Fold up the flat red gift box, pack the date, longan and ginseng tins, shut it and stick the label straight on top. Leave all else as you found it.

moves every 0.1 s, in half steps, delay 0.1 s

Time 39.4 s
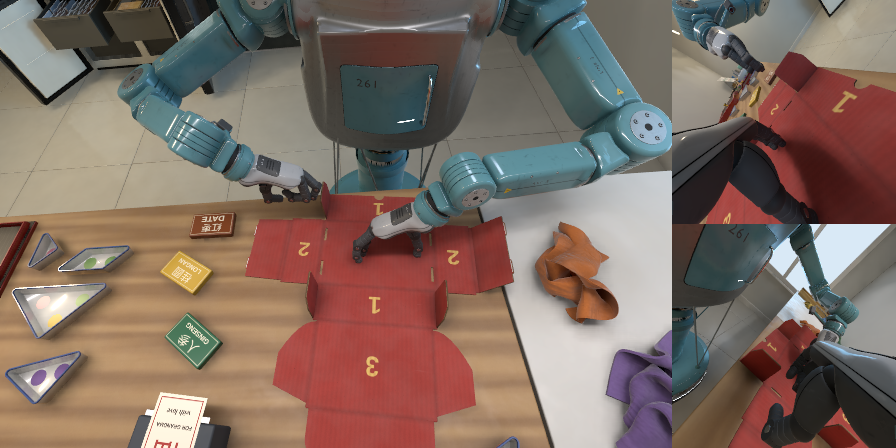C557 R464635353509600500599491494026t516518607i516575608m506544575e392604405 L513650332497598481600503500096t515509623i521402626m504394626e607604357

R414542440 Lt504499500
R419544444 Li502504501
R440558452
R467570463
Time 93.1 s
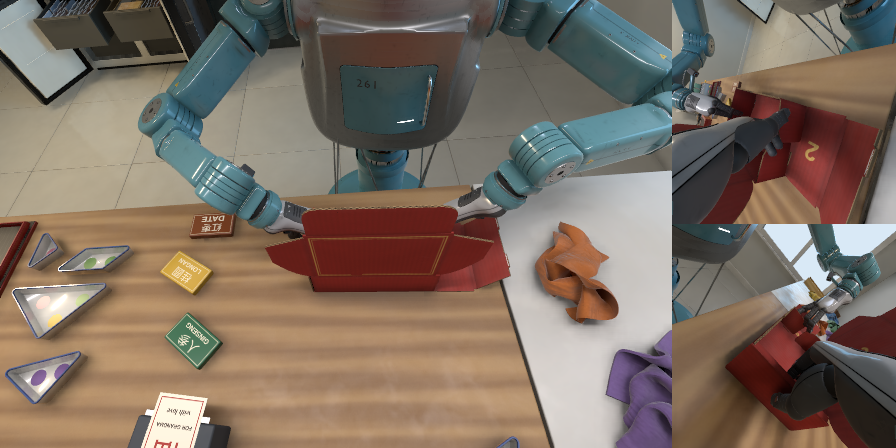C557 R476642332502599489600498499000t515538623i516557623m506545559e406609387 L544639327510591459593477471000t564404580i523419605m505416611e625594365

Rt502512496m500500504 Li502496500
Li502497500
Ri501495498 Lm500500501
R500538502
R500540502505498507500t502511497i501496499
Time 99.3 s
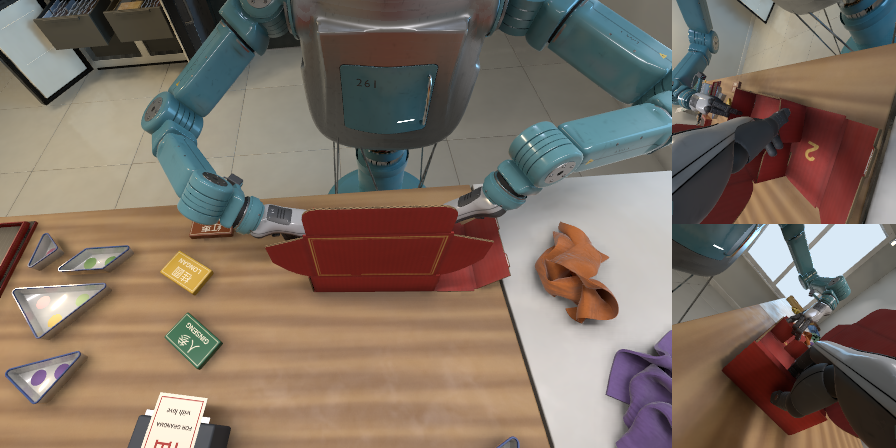C557 R475642332524597490597476499000t516540623i517560624m507546561e403613393 L544639327510591459593477471000t564405580i523420605m505417611e625594365

R502542502505500505500t501512496i500490497 Li501497500m500500501
R502544502t501510497i500493498
R502548502505500507500t500508497i500495498
R502550502t500507498i500496499
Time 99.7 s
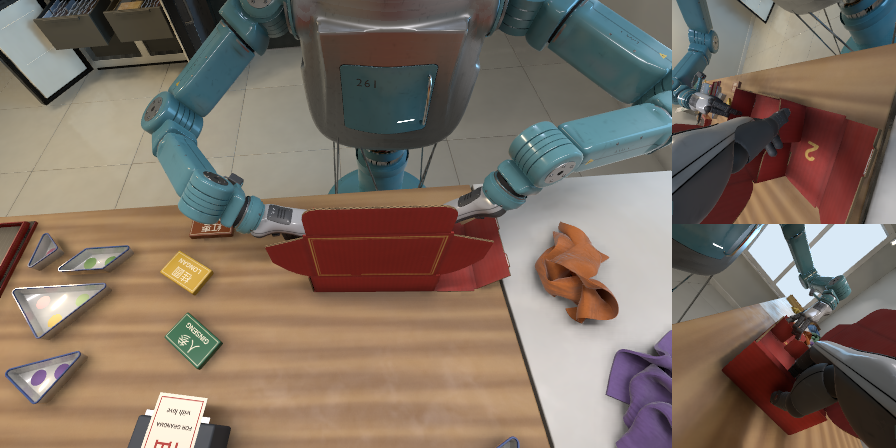C557 R475642332523597489597477499000t516540623i516560624m507546560e403613393 L544639327510591459593477471000t564405580i523420605m505417611e625594365

Rt500506498i500497499
R500550502 Lm500499501
Rt500506498i500497499 Li502497501
Rt500505498i500498499 Lm500499502
hold
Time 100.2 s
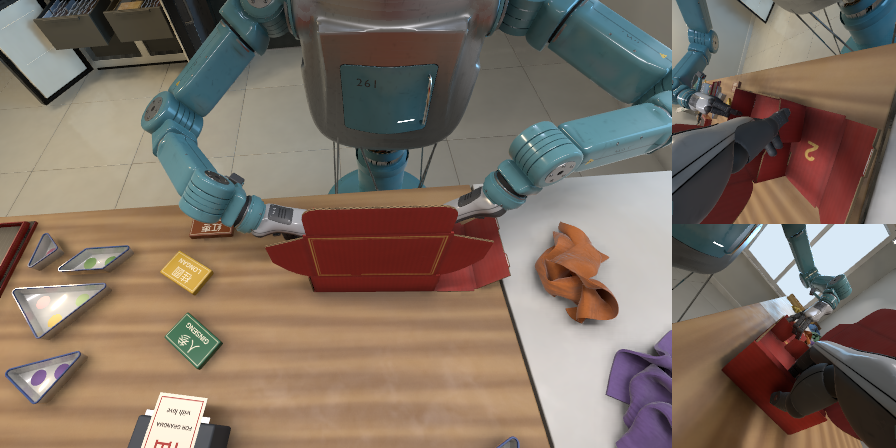C557 R476642332522597489597477499000t516539624i516560624m507546560e403613393 L544639327510591459593477471000t564405580i523420604m505416611e625594365

R500550502507498507500t500505499i500499500m500499503 Li502497502
R500550502508498509500m499499504
R500550502506500513500t500504499
Rm500499505
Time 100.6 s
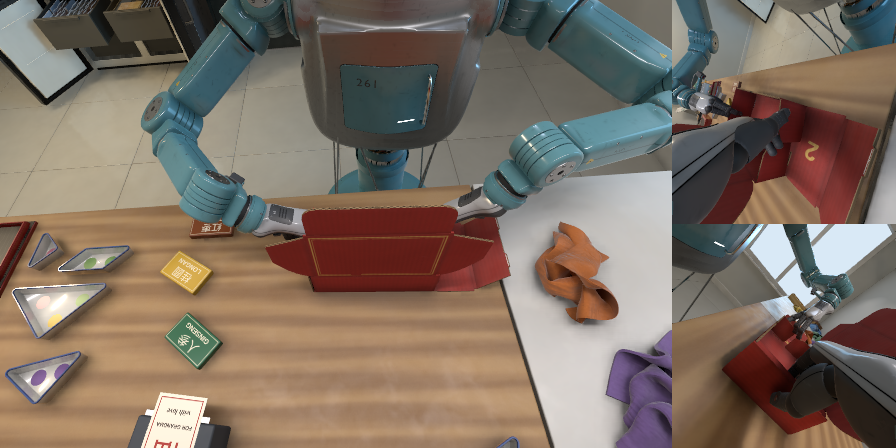C557 R476642332521597489598479499000t516539624i516561624m507546560e403612392 L544639327510591459593477471000t564405580i523420605m505415612e625594365

R502550502508498509500 Lm500501500
Ri500499500m500499506 Li501497501
hold
R500550502 Lm500501500
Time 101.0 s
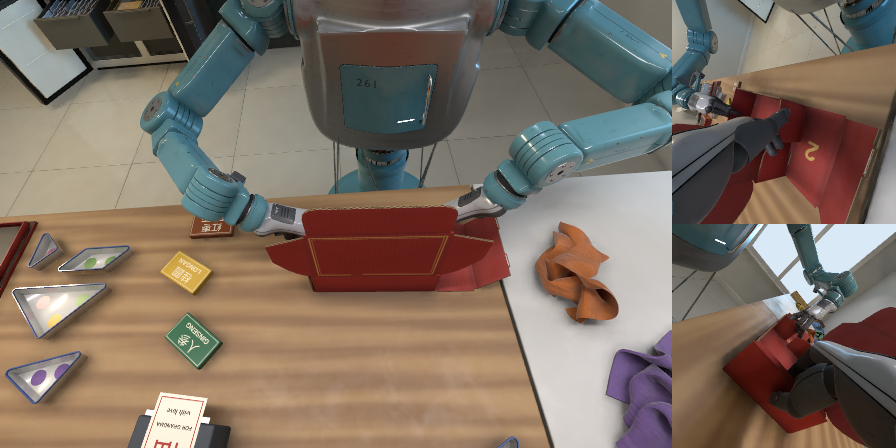C557 R476642332519598488598481499000t516539624i516561625m507545560e404612391 L544639327510591459593477471000t564405580i523420605m505416611e625594365

R500550502507500507500
hold
hold
R500550502507498507500 L502514500
R500550502508498509500m500499506 L502512498
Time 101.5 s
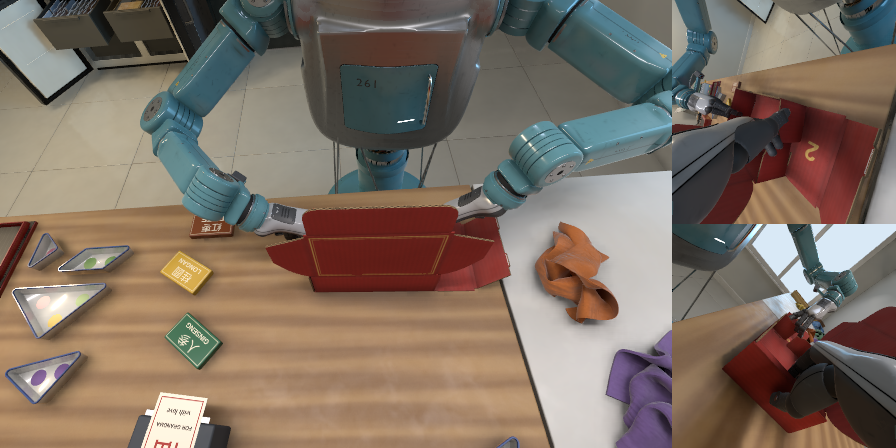C557 R476642332518598488598482499000t516539624i516561625m507545560e404612391 L544639327510591459593477471000t564405580i523420605m505416611e625594365

R500550502508500511500 L502510498
R501550504508500513500 L502508498i502497500
R503550504508500513500
R503550504506498513500 L500508498
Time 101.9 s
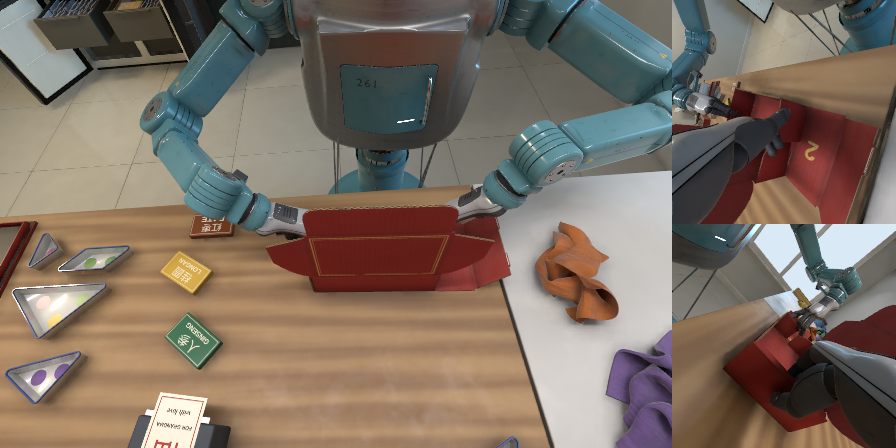C557 R476642332515598488599485498000t516539624i516561625m507545560e404611391 L544639327511591459593476471000t564405580i523419605m505416611e625593365

R501550504506498513500
R501550504508498511500 Li501498500
hold
R499550504507500507500 Li500499501
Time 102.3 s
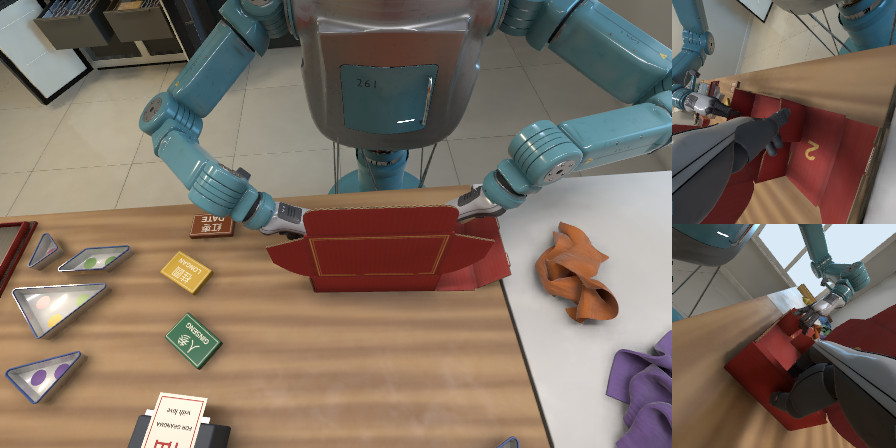C557 R476642332510599488599490499000t516539624i516561625m507544559e405611389 L544639327511591459592475471000t564405580i524419605m505416611e625593365

L502508498i500499501
hold
Rt499503499
R497550505508498499500i500501500m499500508
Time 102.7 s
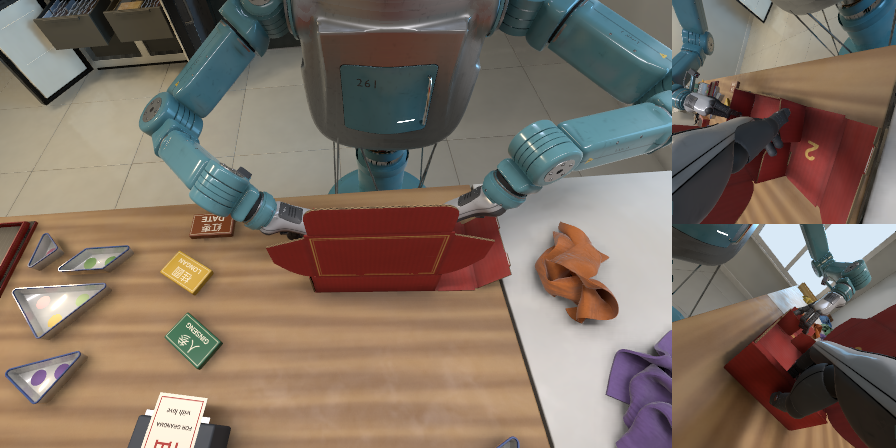C557 R476642332509599488600490498000t516539624i516561625m507544559e405610389 L544639328511591459592475471000t564405580i523419605m505416611e625593365

R495550505509498492500t499502500m499500509 Li500500501
R492552503508500488500 Li500500501
R492552503506500489500t500502500i500501500m500499509 Li500501500
R494554503m500499509
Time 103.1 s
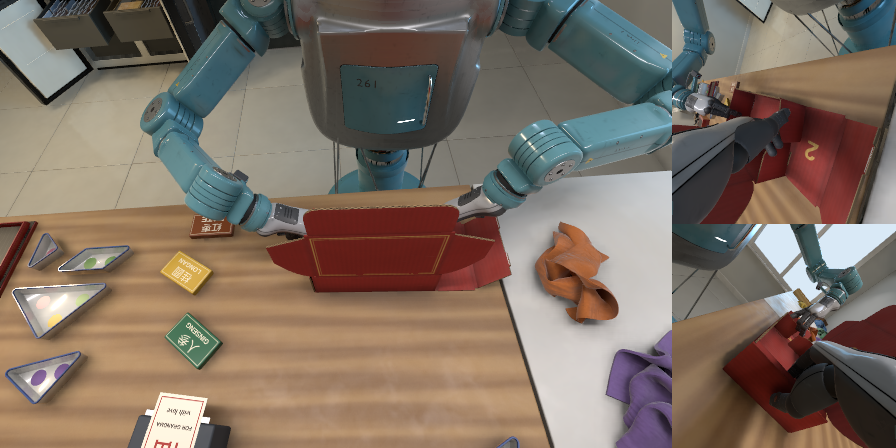C557 R476642332517598489598483499000t515538624i516562625m506545560e404612391 L544639328511591459592475471000t564405580i523419606m505416611e625593365

Rt500501499i500501500
Rm500499508
Li500499500
R499504494500500500500t500501500m500499508 L499504494500500500500m501500500
